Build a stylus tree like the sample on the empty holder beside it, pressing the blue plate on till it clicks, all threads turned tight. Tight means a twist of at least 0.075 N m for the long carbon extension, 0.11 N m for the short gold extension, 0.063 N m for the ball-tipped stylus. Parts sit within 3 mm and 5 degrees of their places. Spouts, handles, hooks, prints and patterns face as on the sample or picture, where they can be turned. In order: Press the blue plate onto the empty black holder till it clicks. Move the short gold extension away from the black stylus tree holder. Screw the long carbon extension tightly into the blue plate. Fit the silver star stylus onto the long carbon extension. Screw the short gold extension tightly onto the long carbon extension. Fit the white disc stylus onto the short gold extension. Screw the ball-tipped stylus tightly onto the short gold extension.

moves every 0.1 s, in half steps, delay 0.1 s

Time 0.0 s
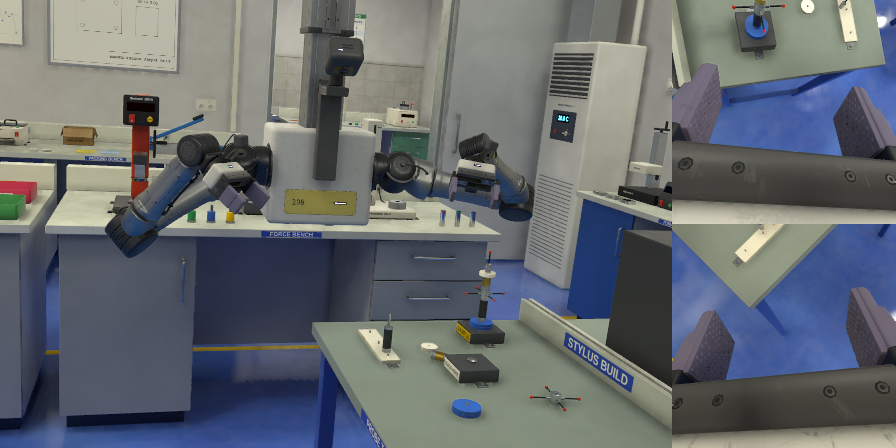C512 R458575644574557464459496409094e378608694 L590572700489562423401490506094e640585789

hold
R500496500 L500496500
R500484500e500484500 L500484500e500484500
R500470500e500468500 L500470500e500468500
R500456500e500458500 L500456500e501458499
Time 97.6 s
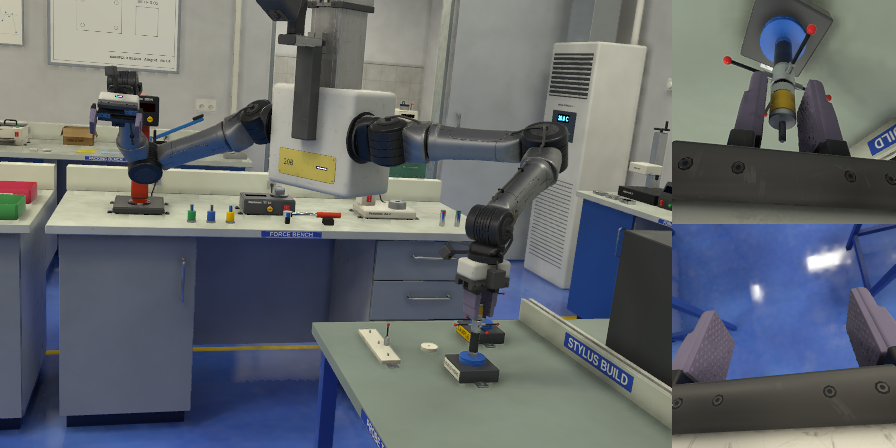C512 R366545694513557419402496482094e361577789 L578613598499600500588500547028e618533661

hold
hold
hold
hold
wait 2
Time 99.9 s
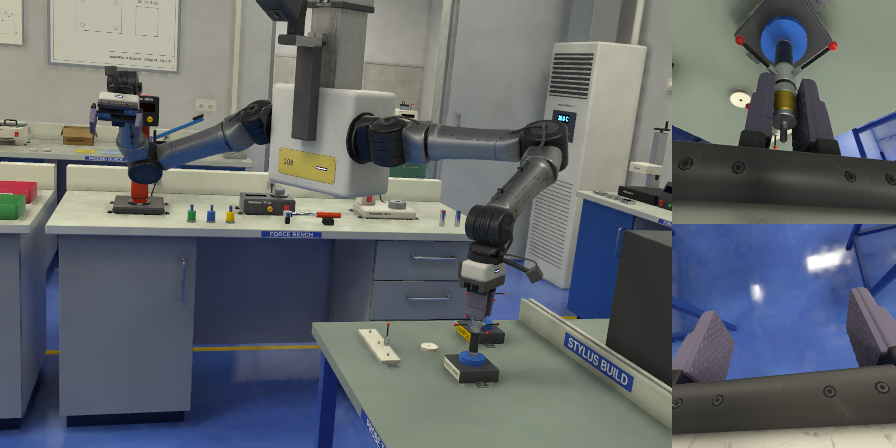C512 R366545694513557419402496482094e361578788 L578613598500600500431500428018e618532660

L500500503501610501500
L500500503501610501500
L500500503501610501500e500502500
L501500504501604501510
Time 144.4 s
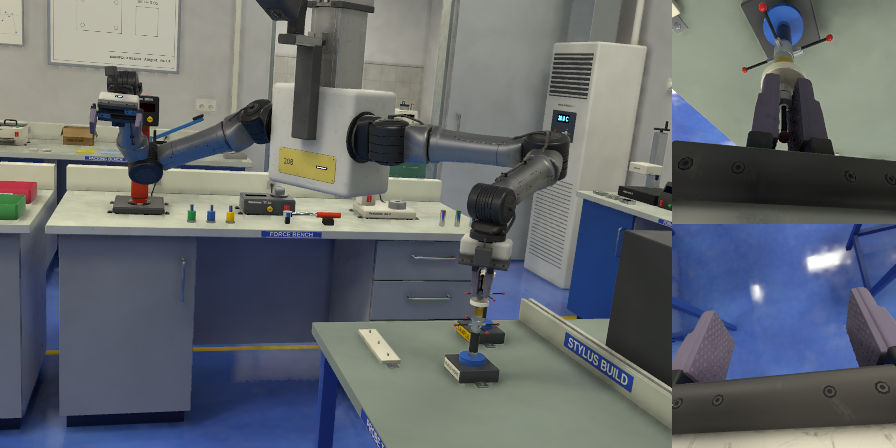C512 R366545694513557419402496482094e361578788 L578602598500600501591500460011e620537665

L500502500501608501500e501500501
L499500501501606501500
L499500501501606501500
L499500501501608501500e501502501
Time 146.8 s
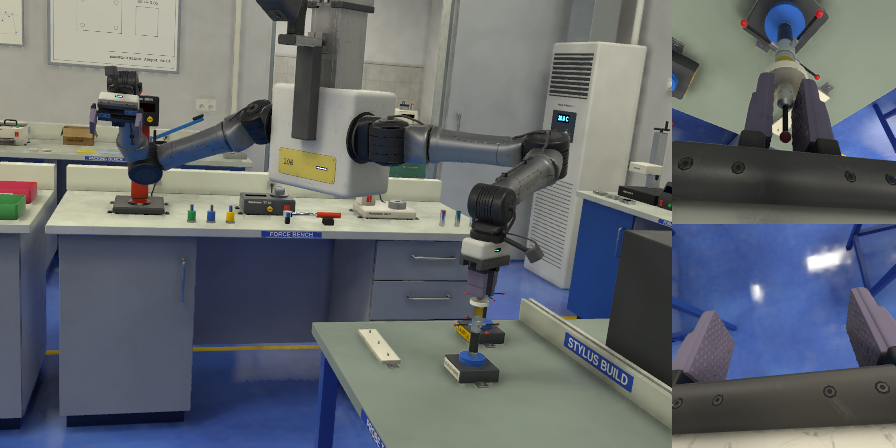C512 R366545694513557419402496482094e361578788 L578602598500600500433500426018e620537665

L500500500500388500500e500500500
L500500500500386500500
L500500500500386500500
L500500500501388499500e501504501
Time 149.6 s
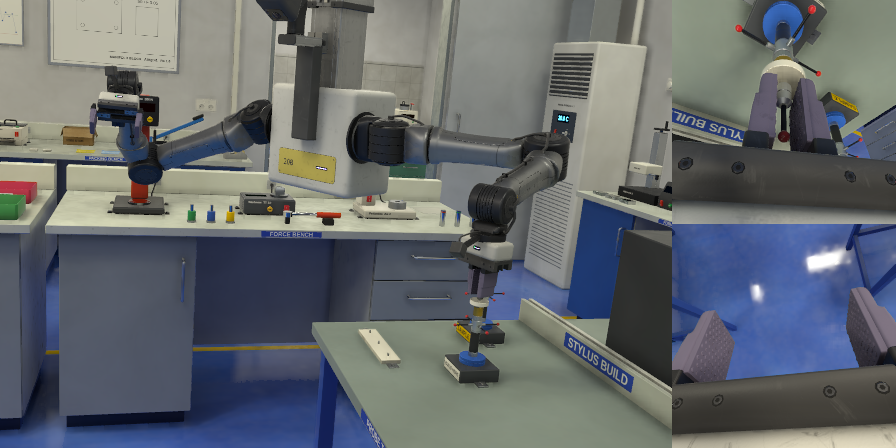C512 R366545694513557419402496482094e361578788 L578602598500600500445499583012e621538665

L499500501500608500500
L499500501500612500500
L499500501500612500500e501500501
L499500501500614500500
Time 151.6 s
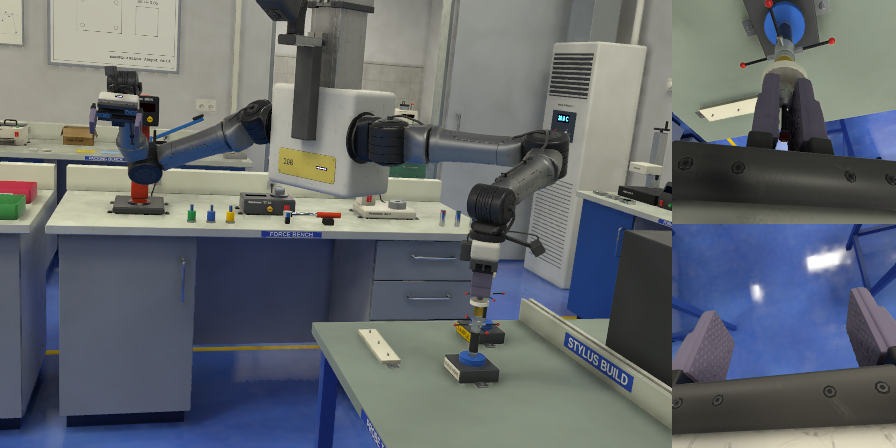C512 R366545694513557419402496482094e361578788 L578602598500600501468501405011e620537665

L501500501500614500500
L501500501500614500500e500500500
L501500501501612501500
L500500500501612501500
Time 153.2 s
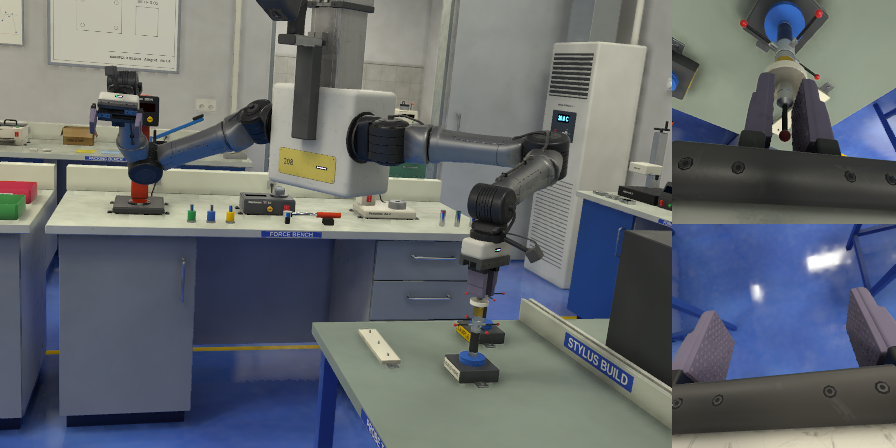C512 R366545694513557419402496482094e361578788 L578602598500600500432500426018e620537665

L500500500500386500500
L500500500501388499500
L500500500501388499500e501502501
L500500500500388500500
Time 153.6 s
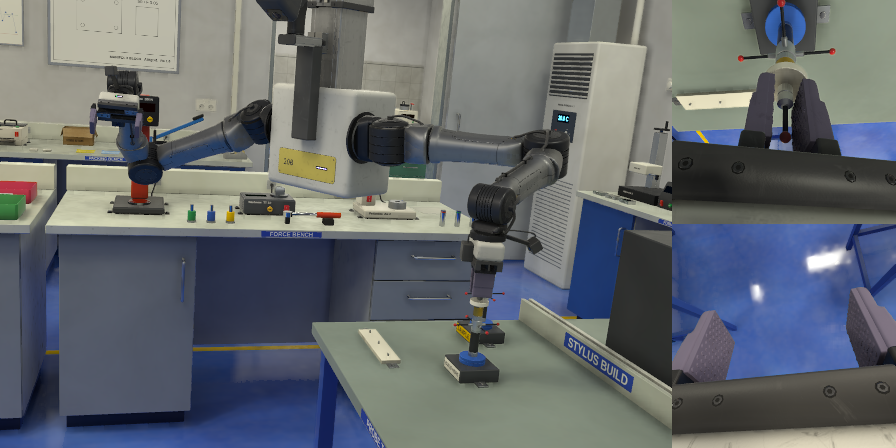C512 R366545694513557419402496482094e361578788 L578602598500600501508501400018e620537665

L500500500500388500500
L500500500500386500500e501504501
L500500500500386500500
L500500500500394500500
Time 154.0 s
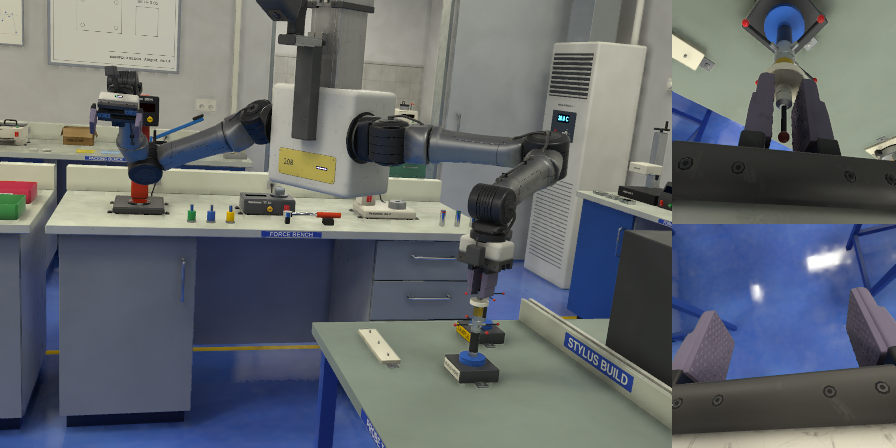C512 R366545694513557419402496482094e361578788 L578602598500600500579500438018e620537665

L500500500501434499500
hold
L500500500500496500500
hold
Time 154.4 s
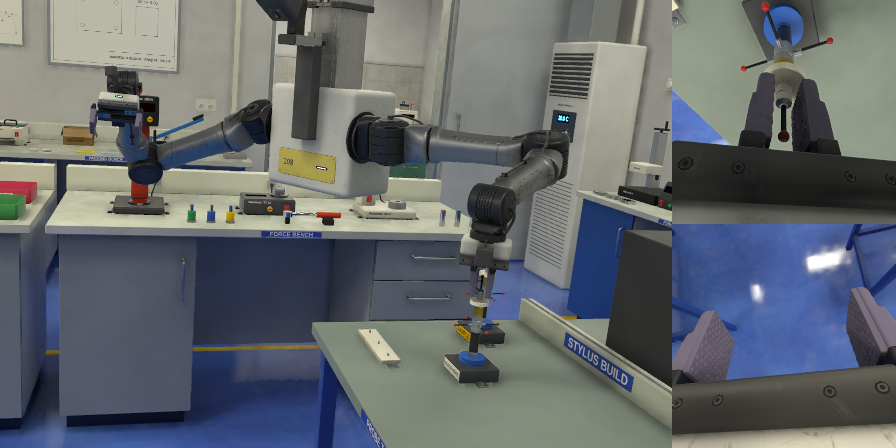C512 R366545694513557419402496482094e361578788 L578602598500600501596500473018e620537665

hold
L500500500500456500500e500504500
L500500500500410500500
L500500500500388500500e500504500
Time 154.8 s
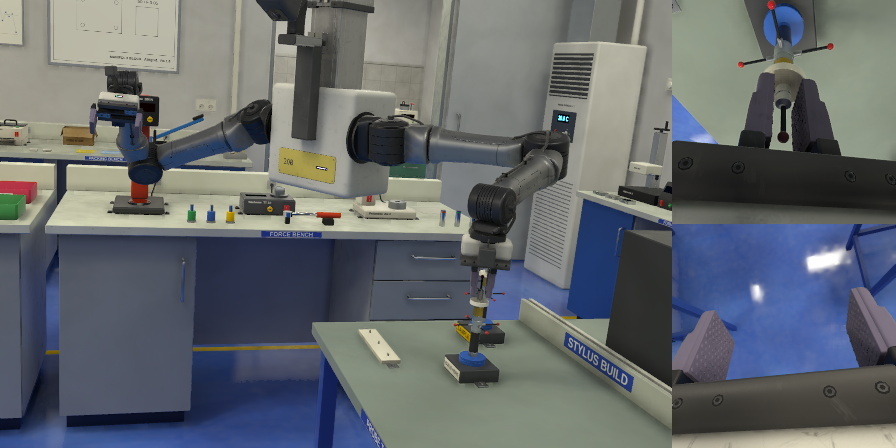C512 R366545694513557419402496482094e361578788 L578602598500600501599500485018e620537665

L500500500500386500500
L500500500501388499500e501504501
L500500500501388499500
L500500500499386499500e500504500
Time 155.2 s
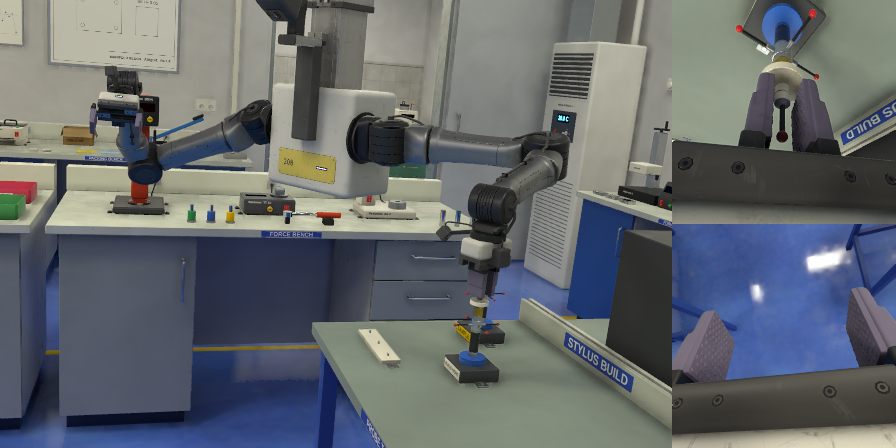C512 R366545694513557419402496482094e361578788 L578602598500600501579500562018e620538665

L500500500499386499500
L500500500500388500500
L500500500500388500500e501504501
L500500500500388500500
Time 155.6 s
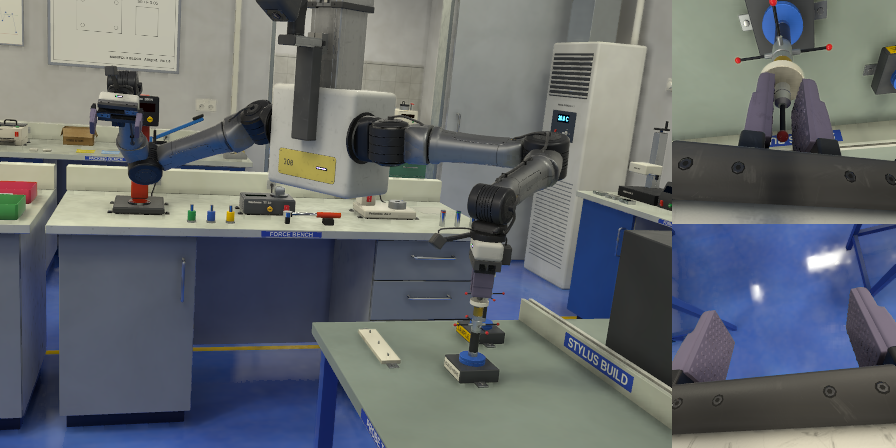C512 R366545694513557419402496482094e361578788 L578602598500600501499499600018e620538665

L499500501500394500482
L500500500500430500500
L500500500500478500500
L500500500500538500500e501508501
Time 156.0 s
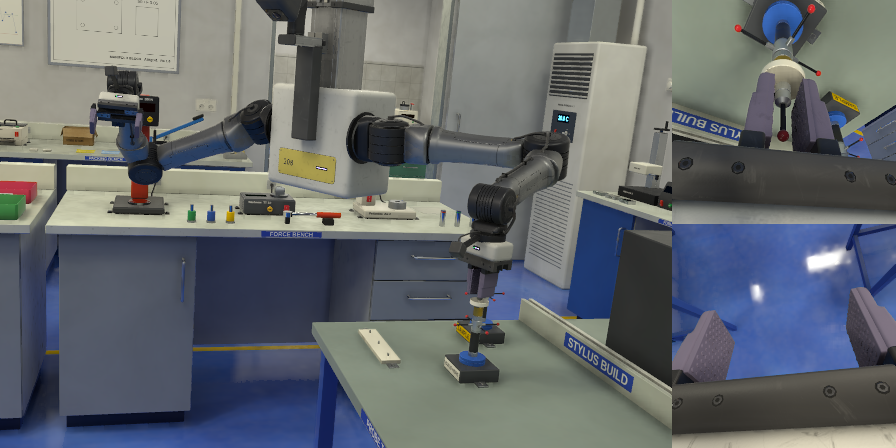C512 R366545694513557419402496482094e361578788 L578602598500600500443499582018e621538665

L500500500500586500500
L500500500500610500500
L499500501500614500500e500496500
L499500501500612500500
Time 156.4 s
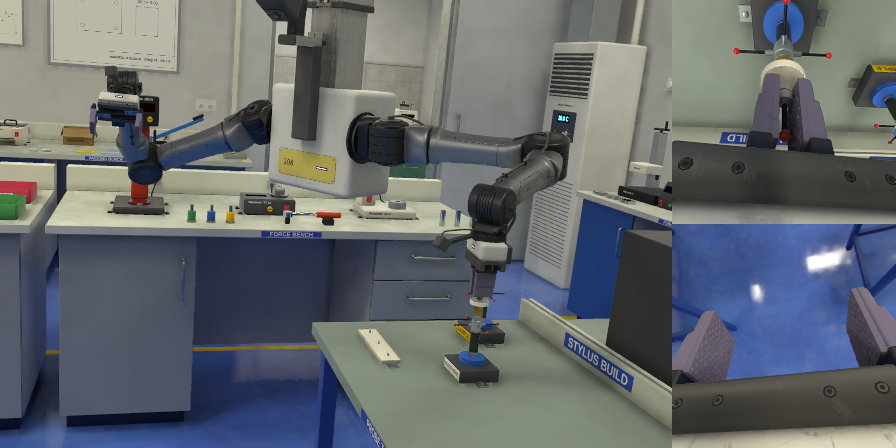C512 R366545694513557419402496482094e361578788 L578602598500600500498500600011e621538665

L499500501501612501500e501502501
L499500501501612501500
L499500501501612501500
L499500501501614501500e501500501
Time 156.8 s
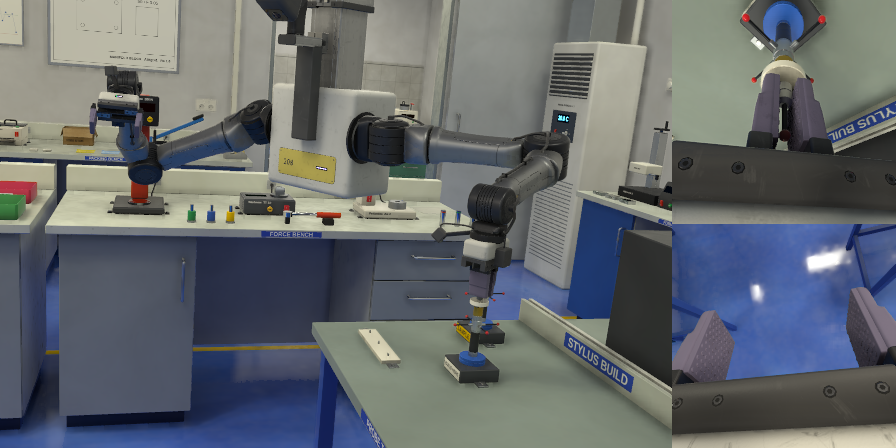C512 R366545694513557419402496482094e361578788 L578602598500600500572500570011e620538665

L499500504501614501500
L499500504501612501500
L500500503501612501500e500500500
L500500503501612501500
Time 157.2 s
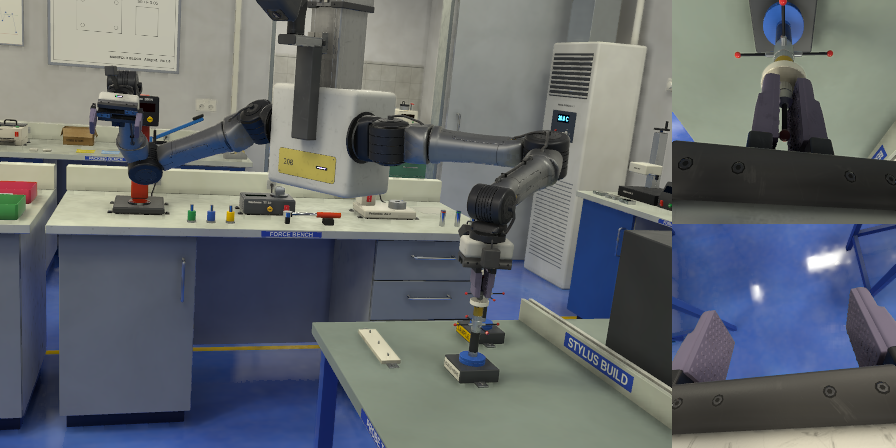C512 R366545694513557419402496482094e361578788 L578602597500600500600500495011e620537665

L500500503501612501500e501504501
L500500503501612501500
L501500504501614501500
L501498504501614501500e501498504
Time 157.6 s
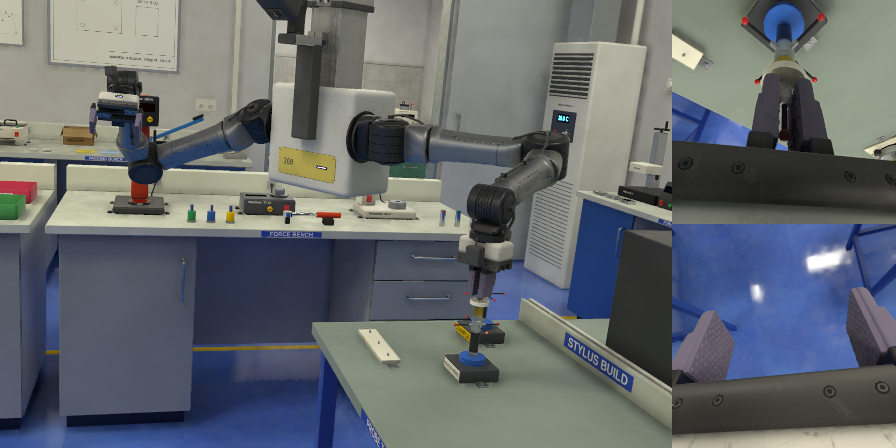C512 R366545694513557419402496482094e361577788 L577602598500600500572500431011e620537665

L503498503501612501500
L501498501500612500500e500502500
L501498501500612500500
L501498501500612500500e500500500
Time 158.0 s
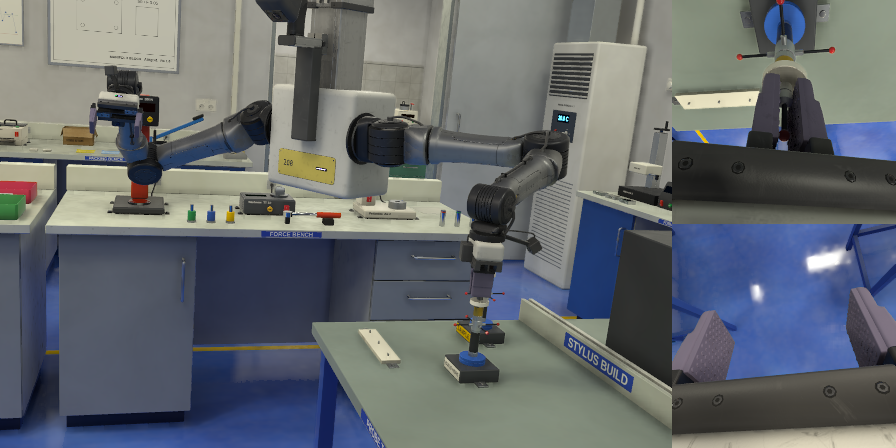C512 R366545694513557419402496482094e361578788 L577602598500600500498500400011e620537665

L501498501500612500500
L501498501500614500500e500502500
L503498500501614501500
L503498500501612501500
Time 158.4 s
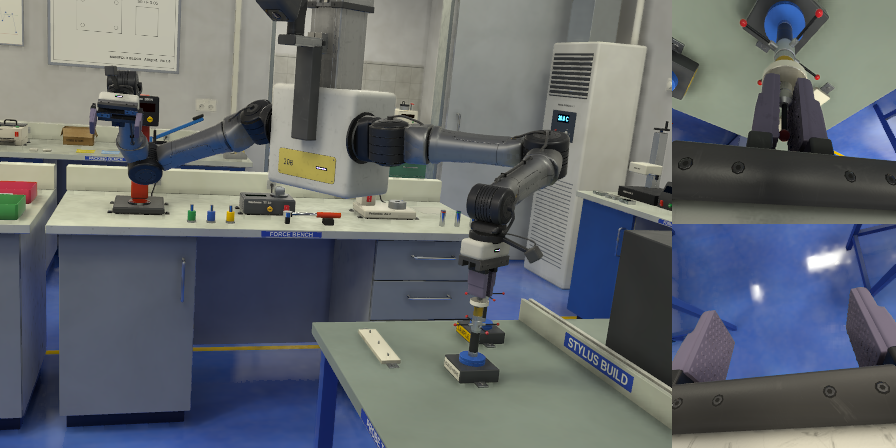C512 R366545694513557419402496482094e361578788 L578602598500600500419500441011e620537665

L500498500500612500500e500502500
L500498500500612500500
L500498500500606503510
L500498500500570503507
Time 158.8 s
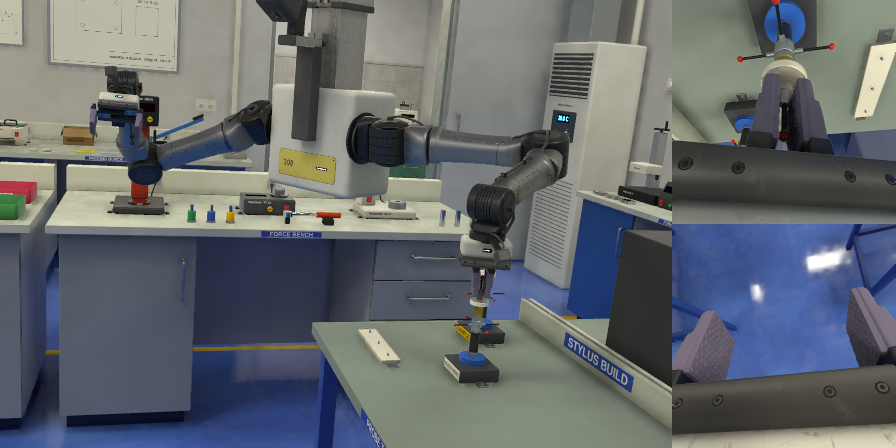C512 R366545694513557419402496482094e361578788 L578602598501600501400501509011e620537665

L500498500500522500500
L500500500500462500500e501508501
L500500500500414500500
L500500500500390500500
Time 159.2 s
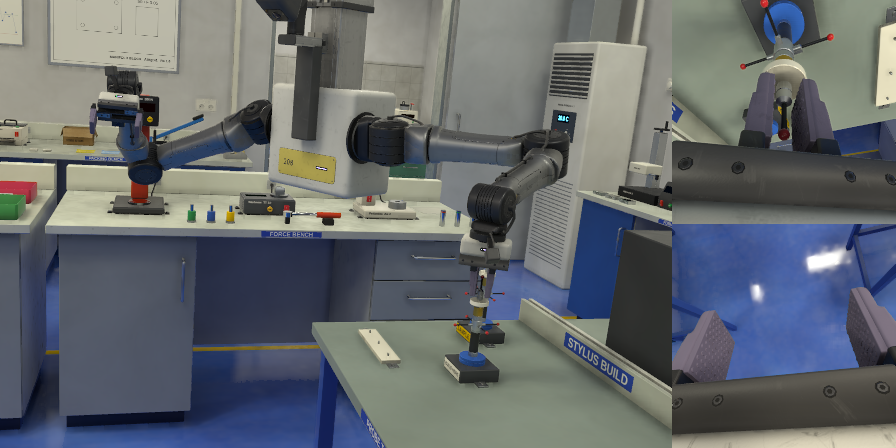C512 R366545694513557419402496482094e361578788 L578602598500600500402500519018e620537665

L500500500501394499500e501504501
L500500500500432500500
hold
hold
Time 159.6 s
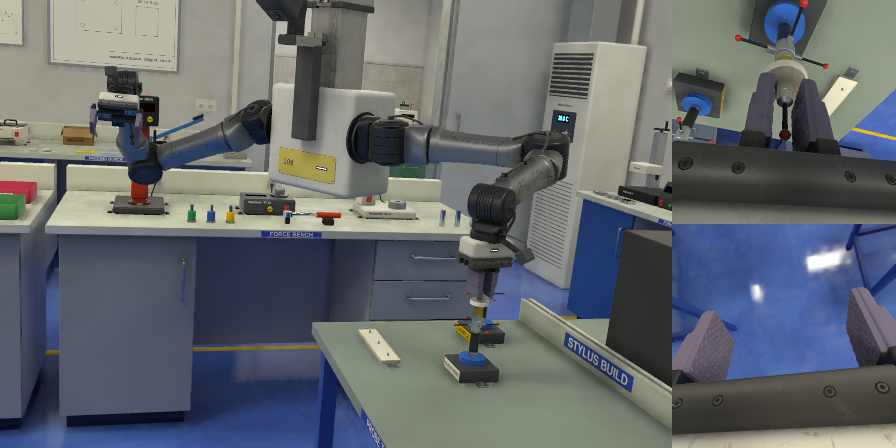C512 R366545694513557419402496482094e361578788 L578602598500600500408500460018e620538665

hold
L500500500501454499500
L500500500501408499500
L499500499500390500500e501504501
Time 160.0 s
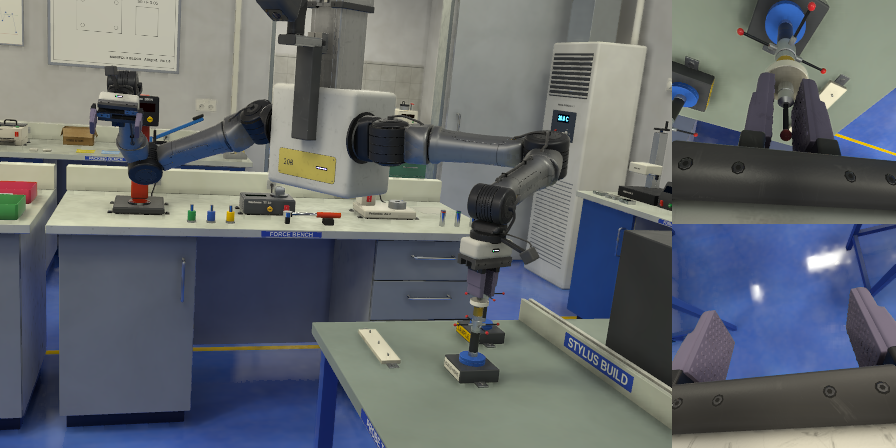C512 R366545694513557419402496482094e361578788 L578602598500600501420501441018e620537665

L499500499500388500500
L500500500500388500500
L500500500500388500500
L500500500500388497500e501504501
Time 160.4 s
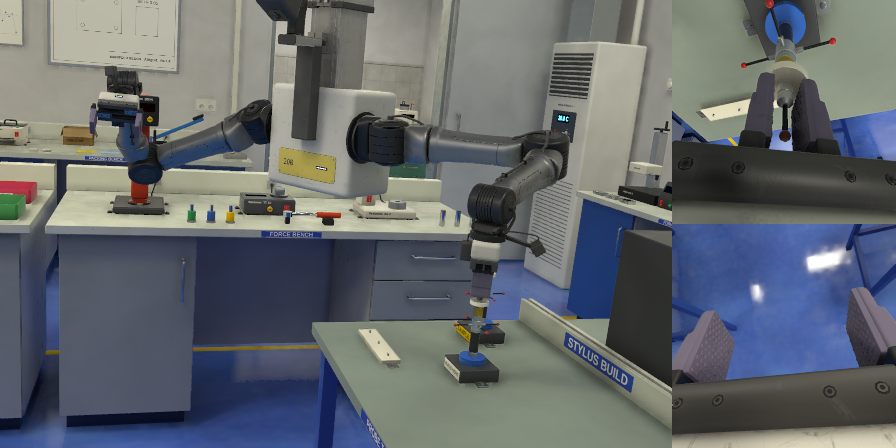C512 R366545694513557419402496482094e361578788 L578602598500600501487500401018e620537665

L500500500501386499500
L500500500500388500500
L500500500500388500500e500498500
L500500500500386500500
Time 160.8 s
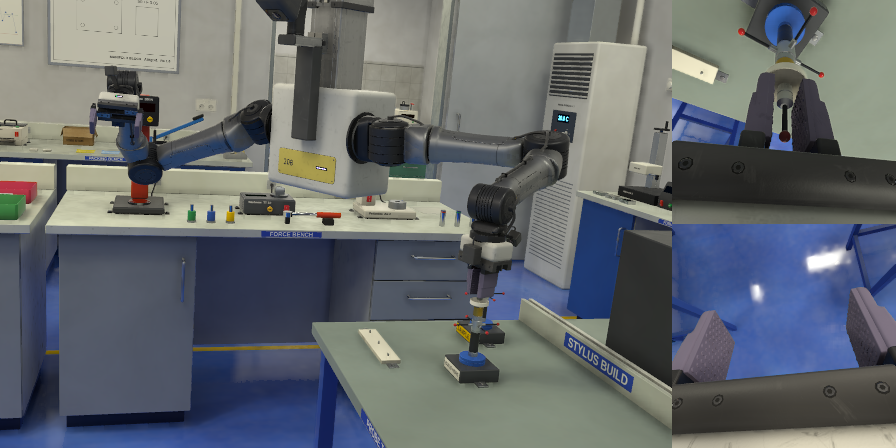C512 R366545694513557419402496482094e361578788 L578602598500600501564500423018e620537665

L500500500500386500500e501508501
L500500500501388499500
L500500500501388499500
L500500500500388500500e500500500
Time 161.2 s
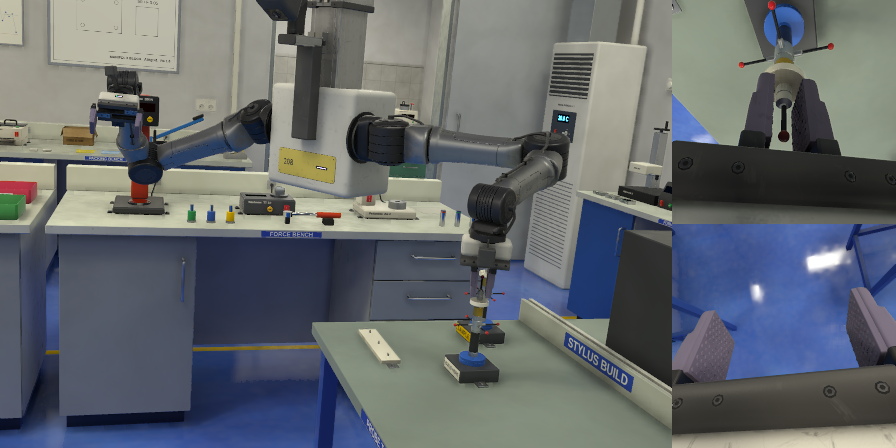C512 R366545694513557419402496482094e361578788 L578602598500600501600500494018e620538665

L500500500499386499500
L501500501499388499500e500506500
L500500500500388500500
L500500500500388500500
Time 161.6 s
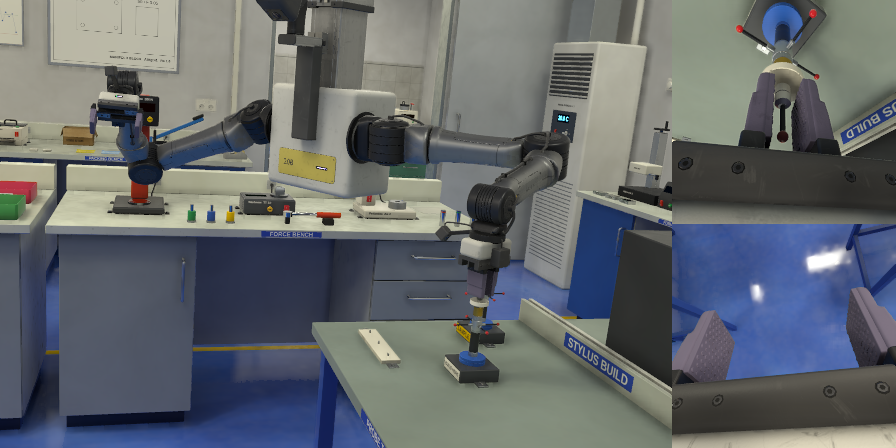C512 R366545694513557419402496482094e361578788 L578602598500600500572500569018e620538665

L500500500500386500500e500500500
L500500500500386500500
L500500500500388500500e501506501
L500500500500388500500
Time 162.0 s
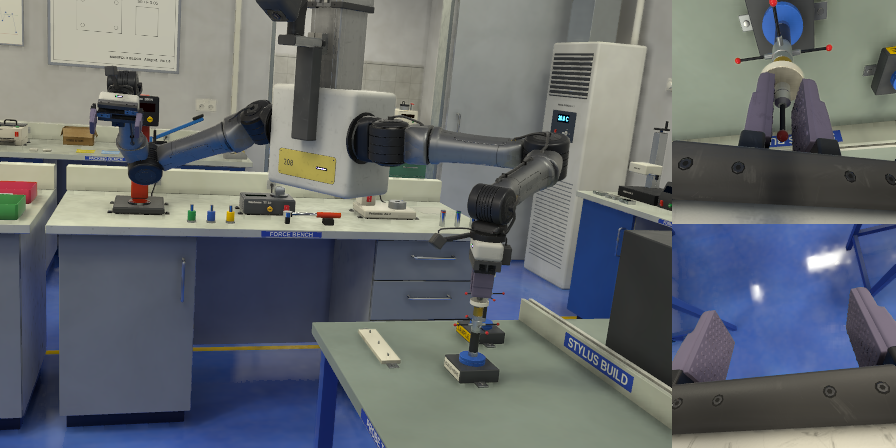C512 R366545694513557419402496482094e361578788 L578602598500600501498499600018e621538665

L500500500500394500482
L500500500501430499500
L500498500500478500500
L500500500500540500500e501506501
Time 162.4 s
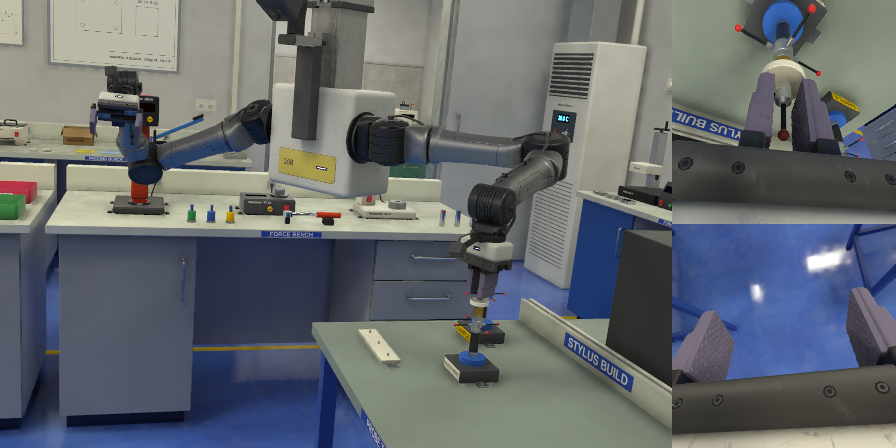C512 R366545694513557419402496482094e361578788 L578602598500600501441499581018e620538665

L500500500500586500500
L499500501500608500500
L499500501500612500500e500498500
L499500501500614500500
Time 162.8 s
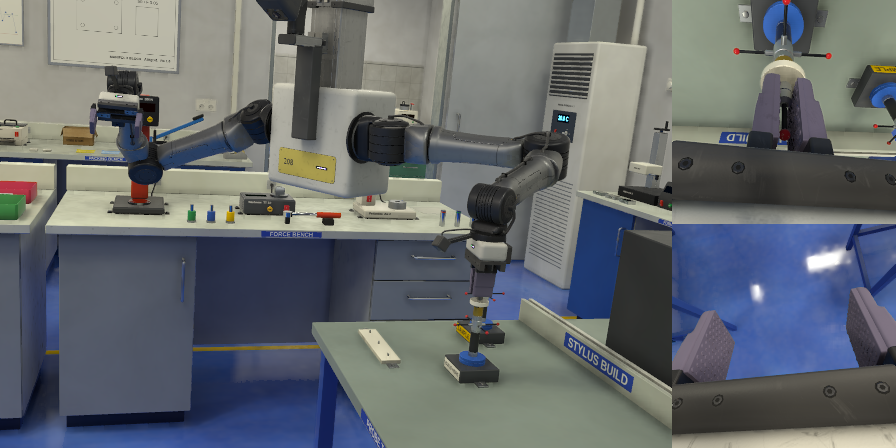C512 R366545694513557419402496482094e361578788 L578602598500600500498500600011e620538665

L499500501501614501500e501504501
L499500501501612501500
L499500501501612501500
L500500503501614501500e500498500
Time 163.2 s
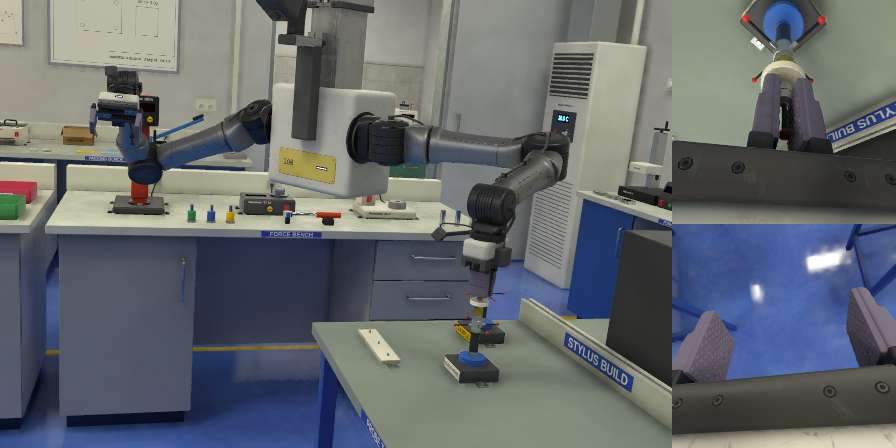C512 R366545694513557419402496482094e361578788 L578602598500600500572499570011e620538665

L500500503501614501500
L500500503501612501500e500502500
L500500503501612501500
L500500503501612501500
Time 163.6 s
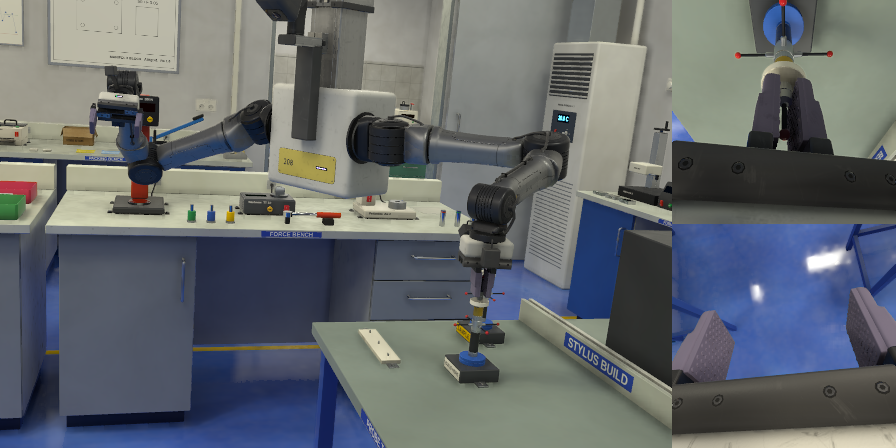C512 R366545694513557419402496482094e361578788 L578602598500600500600500495011e620538665

L500500503501612501500e501504501
L500500503501614501500
L500500503501614501500
L501500501500612500500
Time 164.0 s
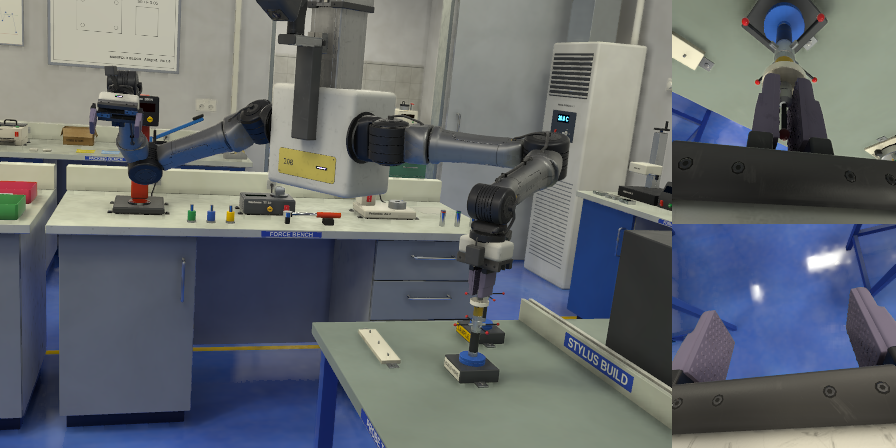C512 R366545694513557419402496482094e361578788 L578602598500600500564500423011e620538665

L501500501501612501500e500502500
L501500501501612501500
L501500501500612500500
L501500501500612500500e500498500
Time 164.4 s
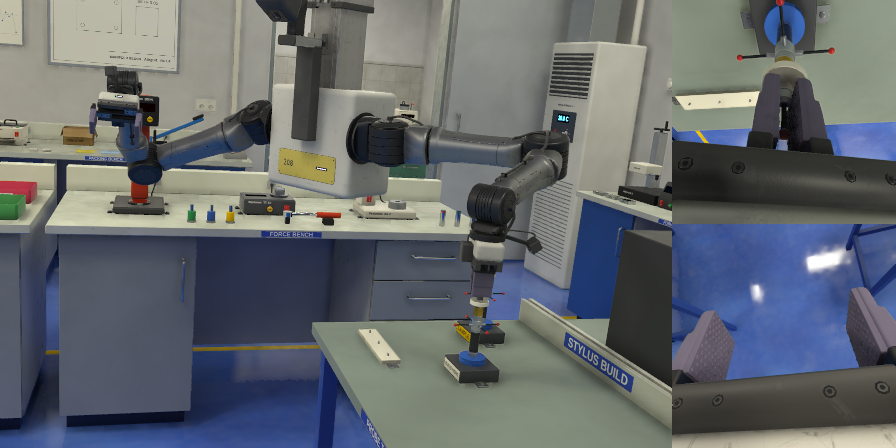C512 R366545694513557419402496482094e361578788 L578602598500600500488500401011e620537665

L501500501501606501500
L501500501501568501500
hold
L501500501500504500500
